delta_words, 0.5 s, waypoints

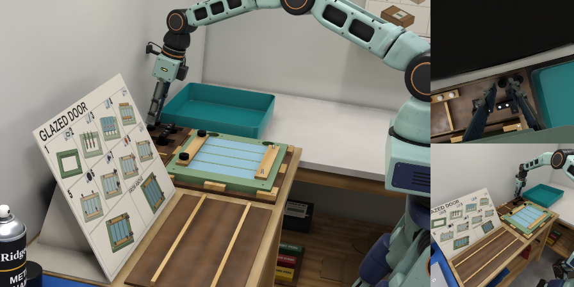R -113 641 1878, -22 97 5, 22 0 98, 34. Base. Camera 1534, 3 35 93, 100 -9 0

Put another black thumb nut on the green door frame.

R down 21 near 1 B500500500
